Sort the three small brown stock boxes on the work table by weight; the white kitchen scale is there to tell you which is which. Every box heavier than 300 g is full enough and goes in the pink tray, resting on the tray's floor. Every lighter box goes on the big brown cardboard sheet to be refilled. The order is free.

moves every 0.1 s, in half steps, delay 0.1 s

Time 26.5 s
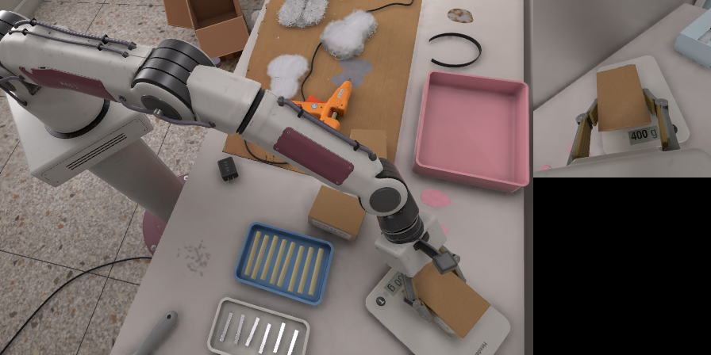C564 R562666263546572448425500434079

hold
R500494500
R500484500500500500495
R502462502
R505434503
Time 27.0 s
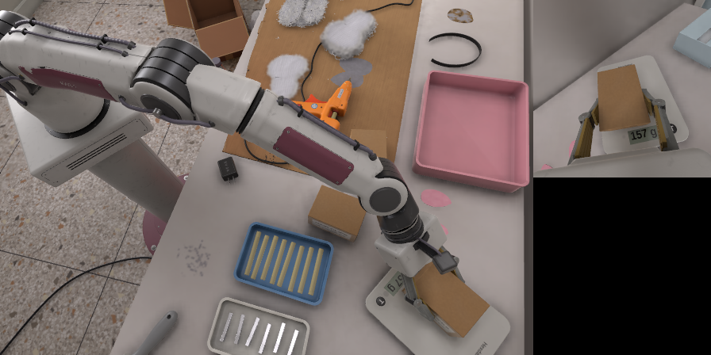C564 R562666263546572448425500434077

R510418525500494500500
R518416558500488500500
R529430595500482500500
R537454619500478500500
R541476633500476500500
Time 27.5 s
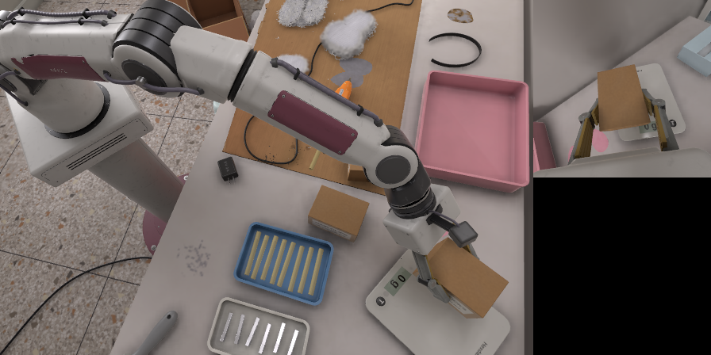C564 R566651273549572451429500429077

R542490639500476500500
R543494641500474498500
R543498643500474500500
R543498643500474500500
R543498643500474500500
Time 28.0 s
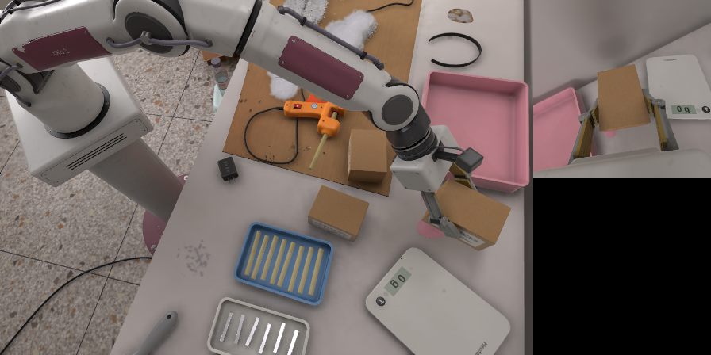C564 R574649301557572460443500418077

R543498641500474500500
R543498643500474498500
R543502641500474498500
R542512637502476500500
R538528623502478500500
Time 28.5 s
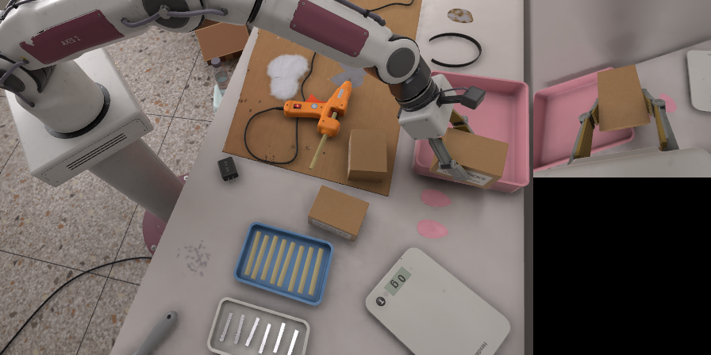C564 R583650329563572471458500409077

R530548602500480500500
R521564574500486498500
R513574542
R508570521
R503562508500498500500
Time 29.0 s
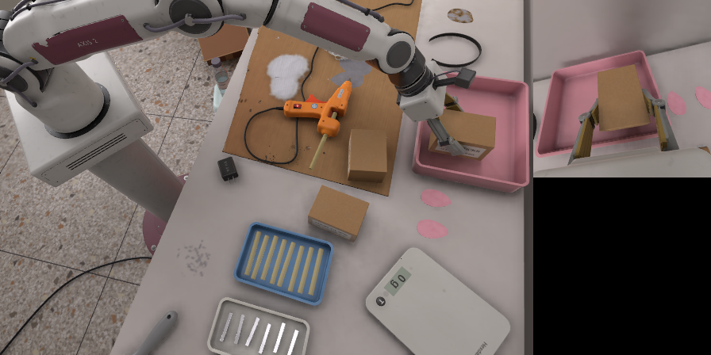C564 R588661346566572478468500405077

R500546502
R498534500
R500518500
hold
hold
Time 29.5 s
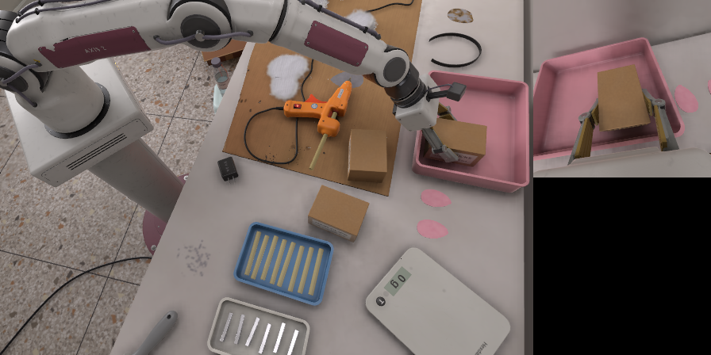C564 R588669347566572478469500405077

hold
hold
R500500500500500500512
hold
hold
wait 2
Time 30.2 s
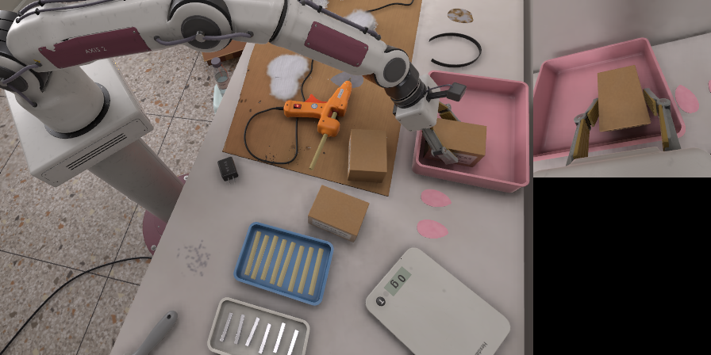C564 R589669347566572478469500405089

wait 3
R498492500
R496478501
R492454501
R486432502
R471410497500502500500
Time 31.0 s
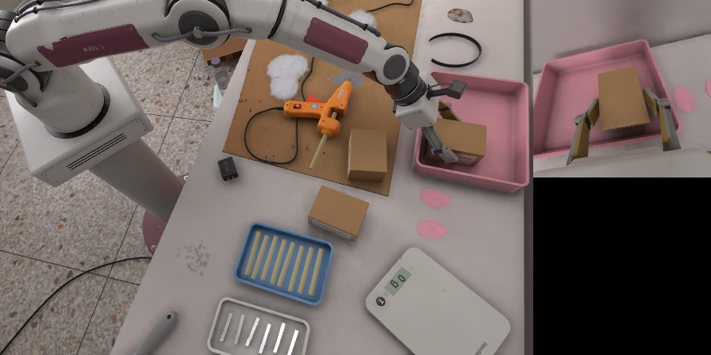C564 R588667347566572478469500405089

R452402490498504502500
R427422474497508505500
R406450461493512505510
R394478453493514505500
R393492454493512505500
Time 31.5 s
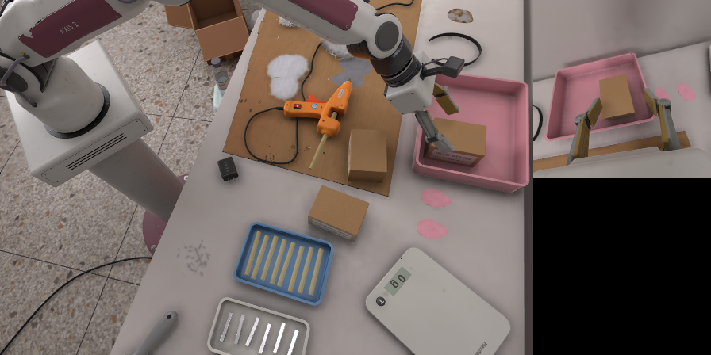C564 R578651344564572475466498406089

R391500454495510505500
R393504456497510505500
R393506456497508505500
R393506454498508502500
R392506452498506502500
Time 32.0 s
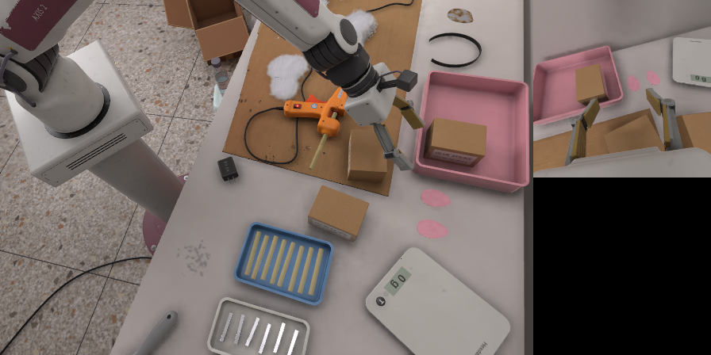C564 R556650335561573468459493409099

R394506451
R396506451500504500500
R396508451500504500500
R396506451502504498500
R394506451504502497500
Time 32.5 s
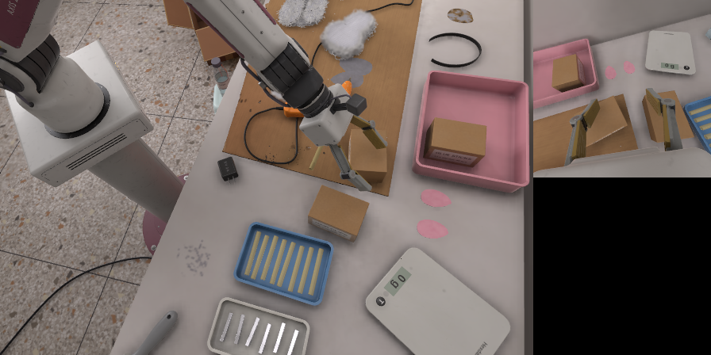C564 R535650325559573465456493410099

R396508451506502497500
R401514454508502497500
R416522462508500497500
R440532470508500497500
R462538478506500497500
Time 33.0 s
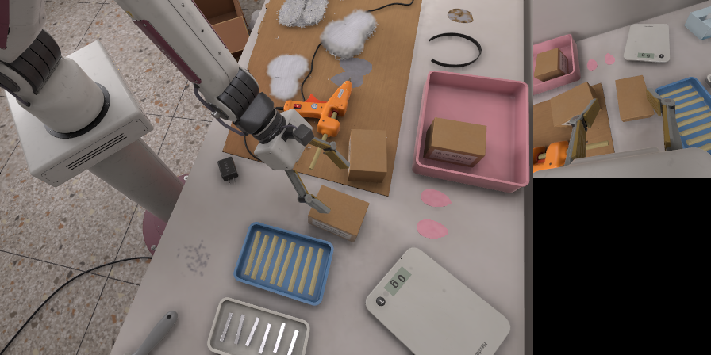C564 R515652315561572467455497411099

R481534485
R492524491
hold
R500506498
hold
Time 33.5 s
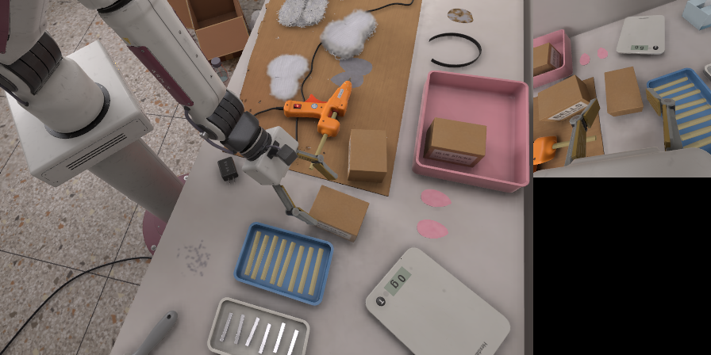C564 R510658312562572469455500411099

hold
hold
R506508497
R513518494
R524534488
R534546484
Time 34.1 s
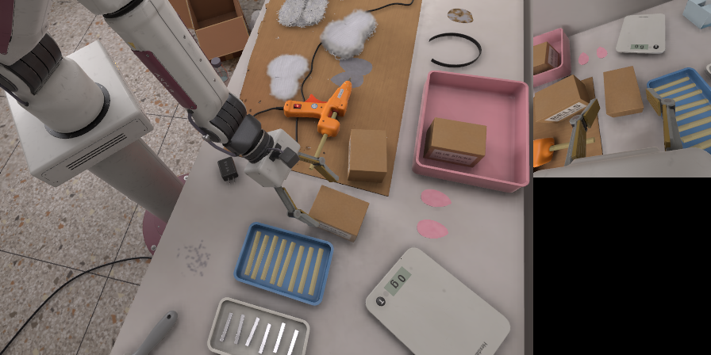C564 R511660311562572469455500411099

R536552484
R534546484
R524534488
R517524491
R510514496
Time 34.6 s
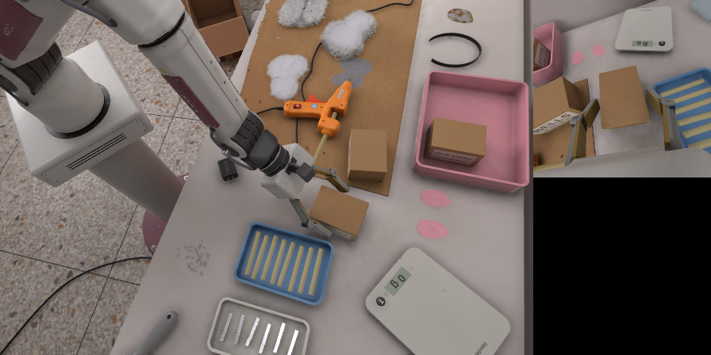C564 R517669308562572469455500411099

hold
hold
hold
hold
R500500500500500500474
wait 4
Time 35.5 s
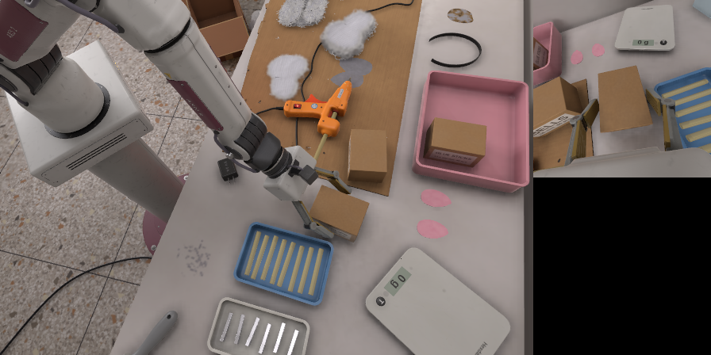C564 R518670308562572469455500411099

hold
hold
hold
R498496500
R498484500
R500462500
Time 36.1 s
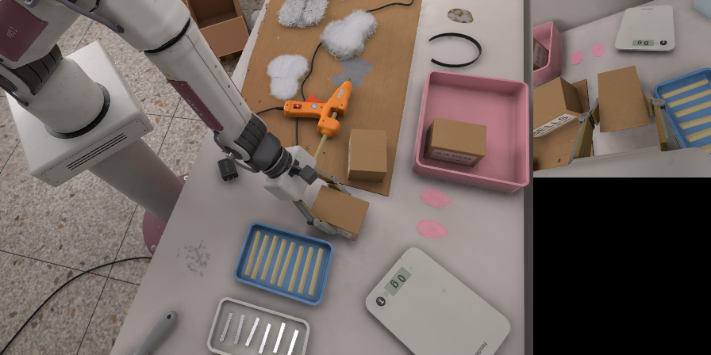C564 R518670308562572469455500411077

R504432497
R516410485500504498500
R533398466500512498500
R548408451500516498500
R554434446500518500500
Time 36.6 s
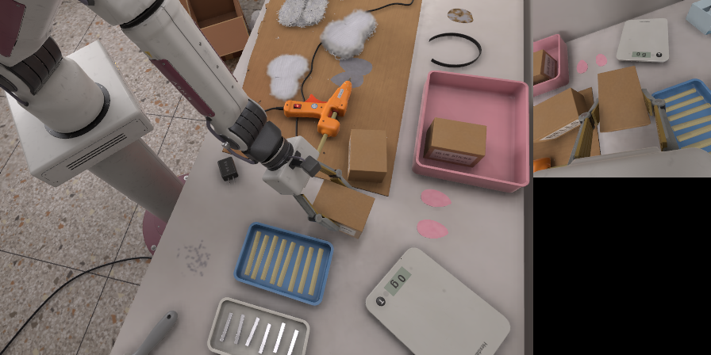C564 R520658306561572467453500412077

R554462446500518500500
R552480448500518498500
R550490451500518498500
R549494453500516498500
R549496453500514498500
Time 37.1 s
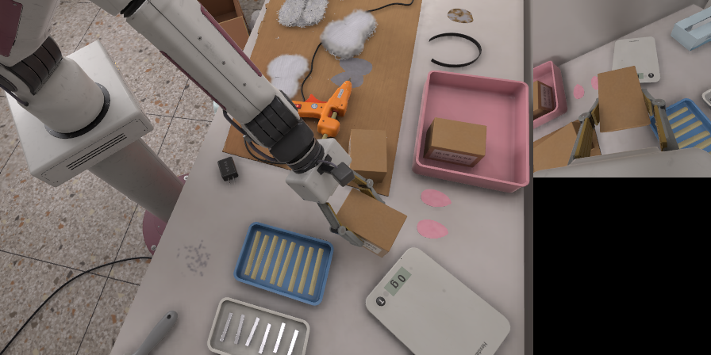C564 R531649295556572460442500418077

R549498453500514498500
R549498453500512500500
R551496453498512500500
R552496450500512500500
R552496448500512500500
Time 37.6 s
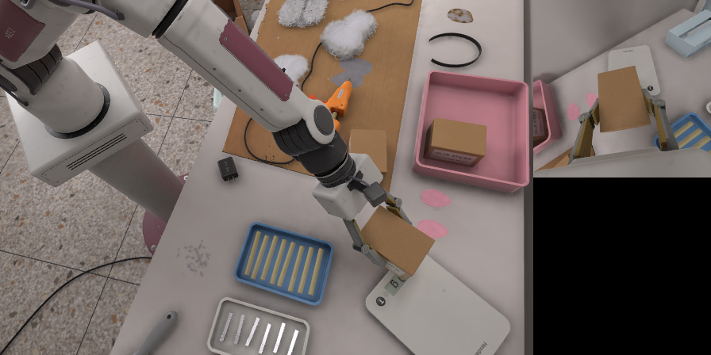C564 R540649285552572455434500424077

R555498444500510498500
R563498440500510498500
R568500433498510498500
R566508436500510498500
R561520441500508498500
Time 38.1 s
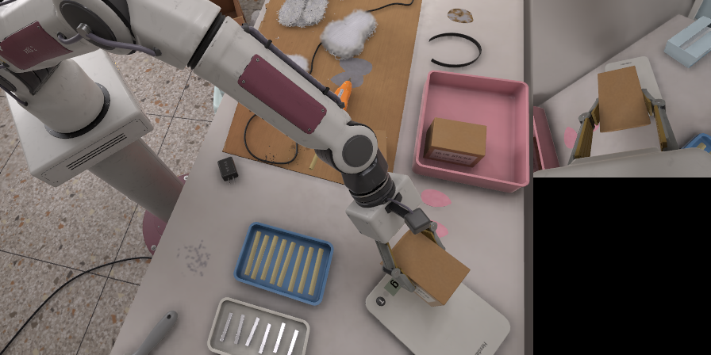C564 R552649274548572451428500430077

R554532446500506498500
R540550461
R526562475498504498500
R512564490
R505556495
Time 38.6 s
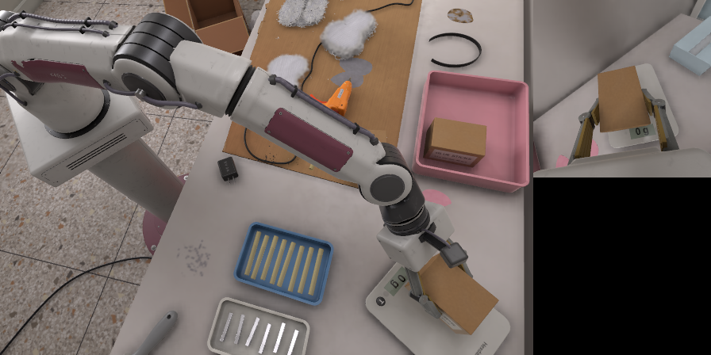C564 R562657264546572449425500433077

R502542500500500500500
R502528500
R500516500
hold
hold
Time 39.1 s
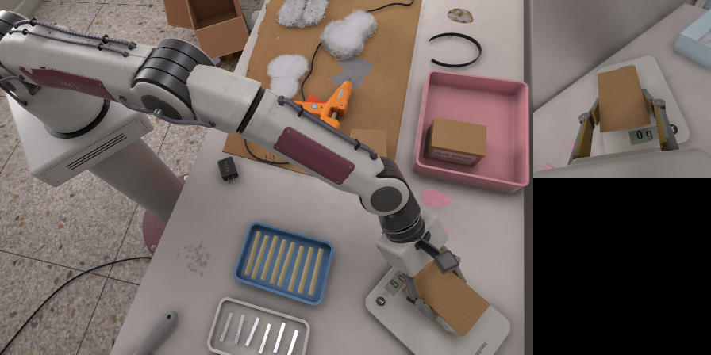C564 R563666263546572448425500434077

R500502500500500500512
hold
hold
hold
hold
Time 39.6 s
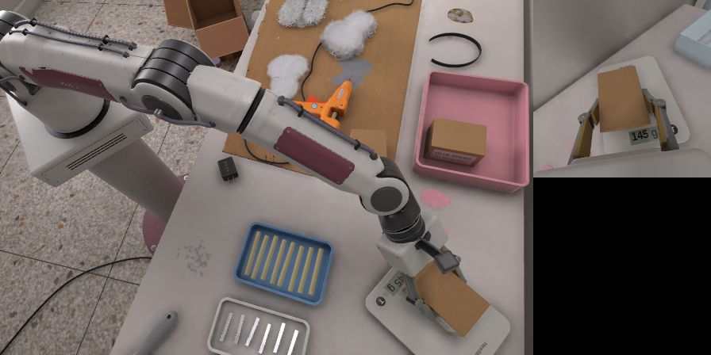C564 R563666263546572448425500434086

hold
hold
hold
R500500500497500496500
R500498498493500495500
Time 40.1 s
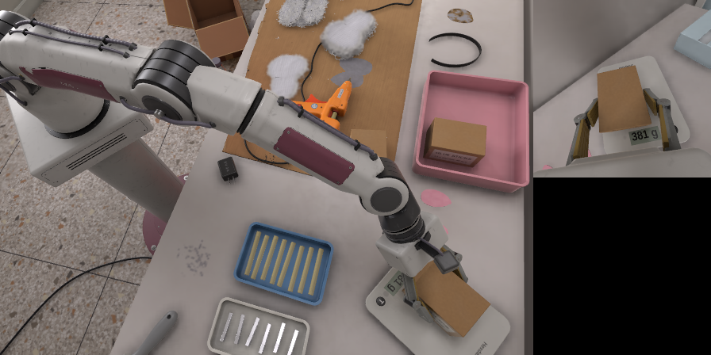C564 R563666263546572448425500434089

R500498498490500492500
R502498500488500490500
R500498502490500490500
hold
R500500502
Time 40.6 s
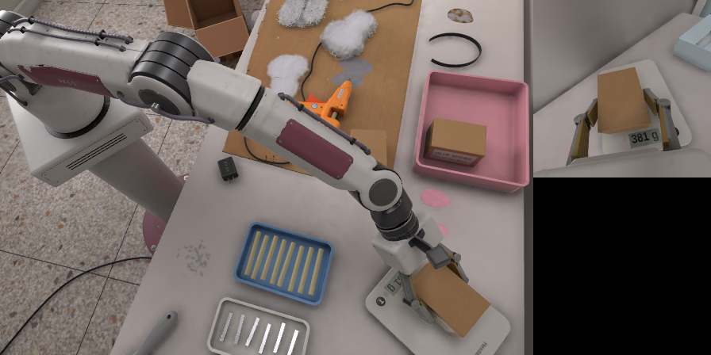C564 R563666263549566444425500434089

R500500500498500498500
hold
R500500500498500500484
R500500500500500500500
hold
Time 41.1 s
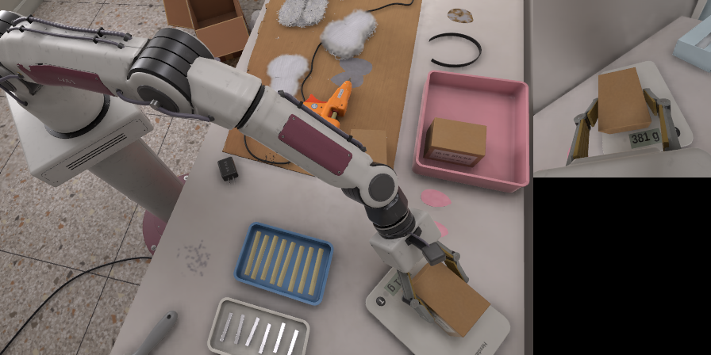C564 R563665263551564443425500434089

hold
hold
hold
R500498500
R500490500
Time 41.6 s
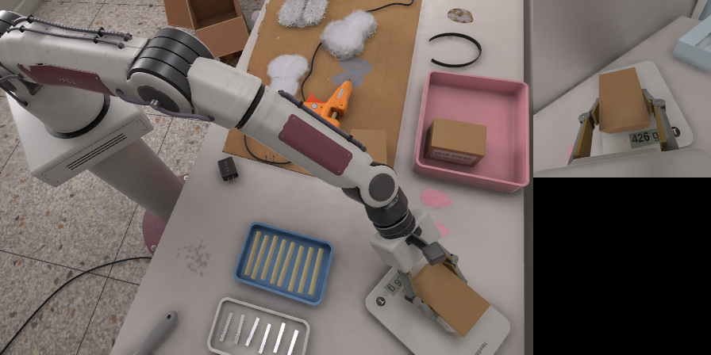C564 R563665263551564443425500434077

R500476500500500500496
R503448504
R506422513500498500500
R514414546500494500500
R526420581500488500500
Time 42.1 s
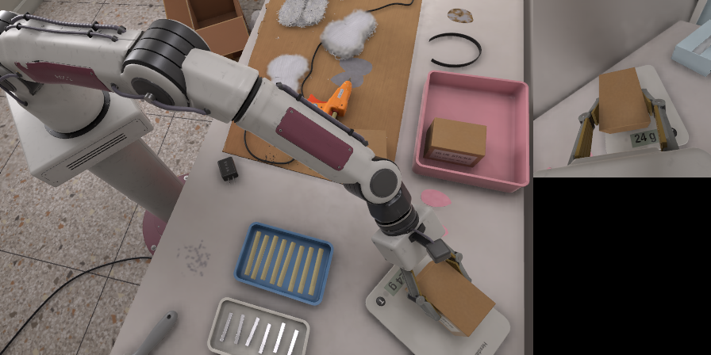C564 R563659264551565443425500434077

R536444614500484500500
R541468633500482500500
R543486641500480500500
R545494644500480498500
R545498644500480498500
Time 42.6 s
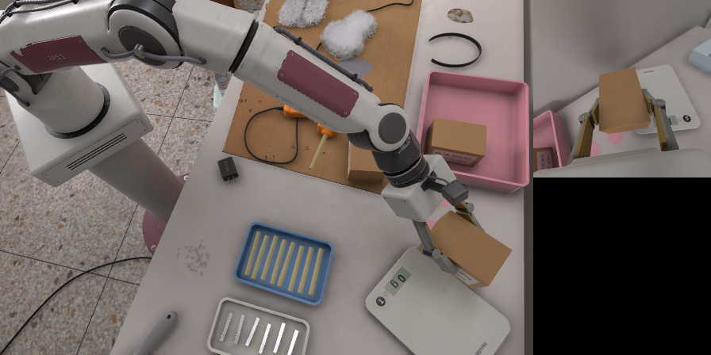C564 R570649285556565448432500426077

R545498644500480500500
R545500644500480500500
R545498644500480500500
R545498644500480500500
R545498644500480500500
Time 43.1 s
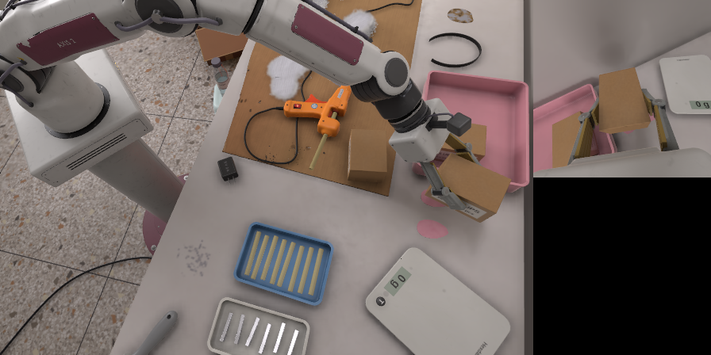C564 R579649314563564456443500418077

R543498645500480500500
R546498646500480498500
R544498647500478498500
R545500644500478500500
R545504642500480500500
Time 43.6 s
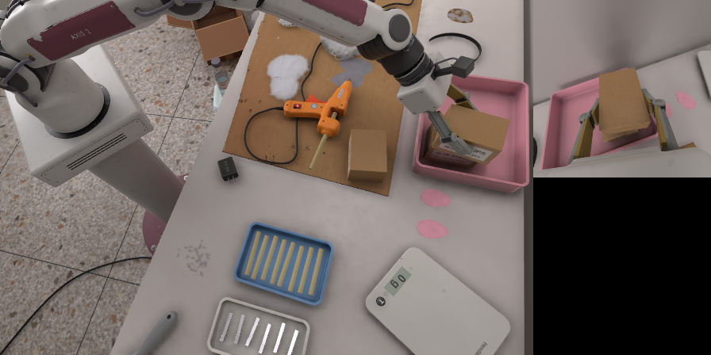C564 R588649343568564465455500411077

R542516637502480500500
R537536621502482498500
R531554596500486498500
R521570563500490498500
R512574536
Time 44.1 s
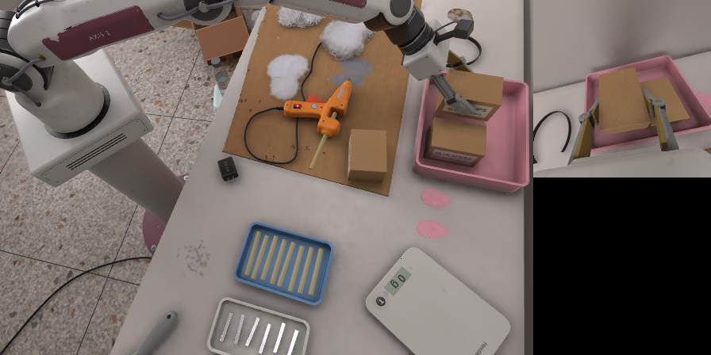C564 R596654369572565474467500406077

R505570515
R503558506
R500542502
R500528500
hold
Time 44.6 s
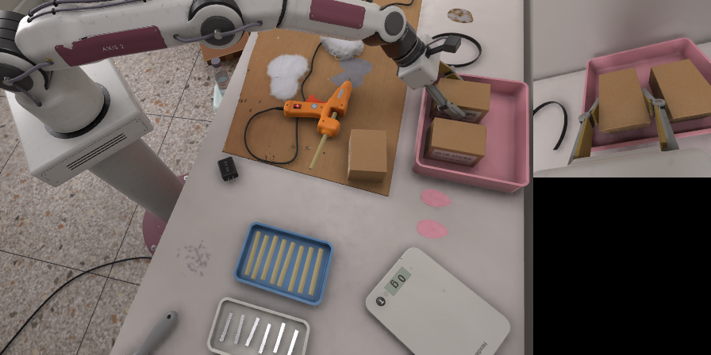C564 R597667374573564476469500405077

hold
hold
R502502500500500500512
hold
hold
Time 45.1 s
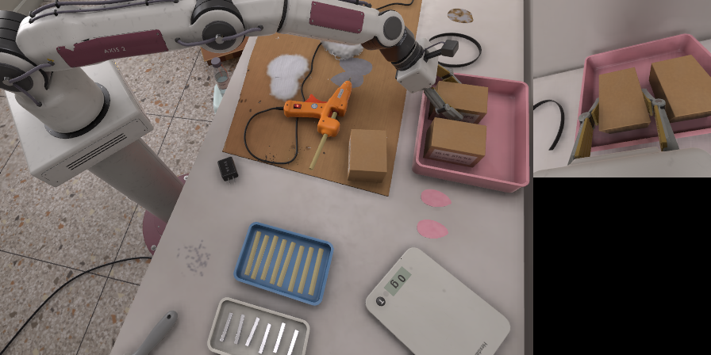C564 R597669374573564476469500405077

hold
hold
hold
R498492500
R496480501
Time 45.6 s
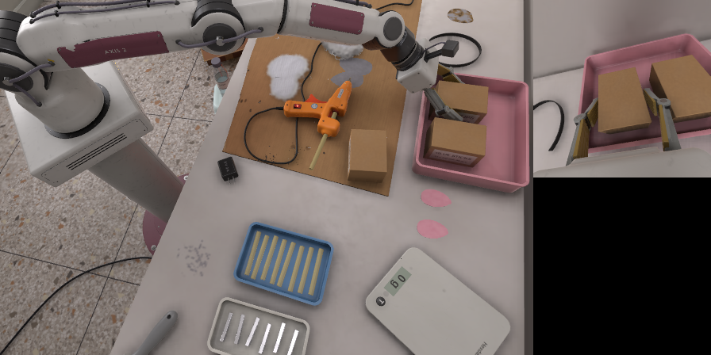C564 R598669374573564476469500405089

R492458503
R489440504
R479416508
R467400510
R454394516
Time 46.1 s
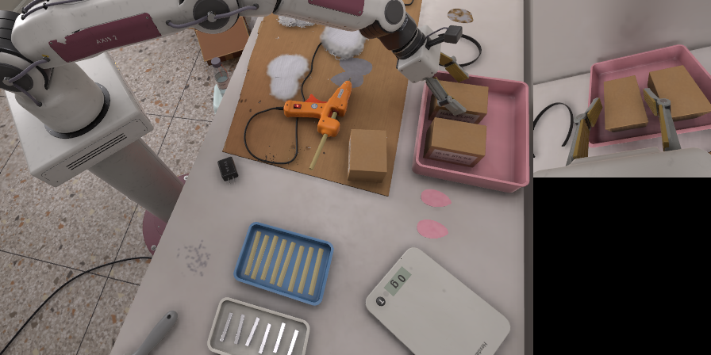C564 R596659375573564476469500405089

R442400518500500502540
R440418518500500502540
R444434516500500502540
R457456511500500502540
R469470509500502500540
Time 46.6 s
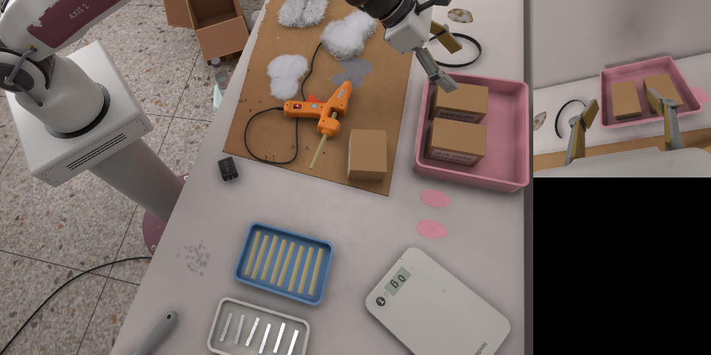C564 R585641378573564477469500405115

R483486505500502500516
hold
hold
hold
hold
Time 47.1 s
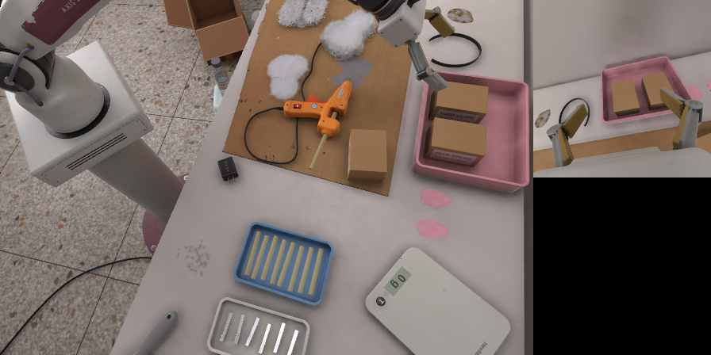C564 R582638379573564476469500405144

hold
hold
hold
hold
hold
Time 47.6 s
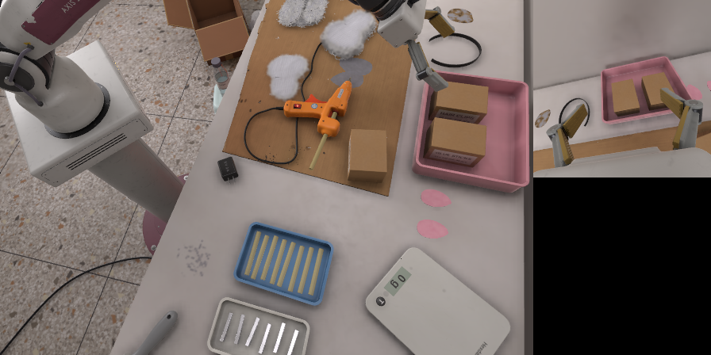C564 R582638379573564476469500405144

done
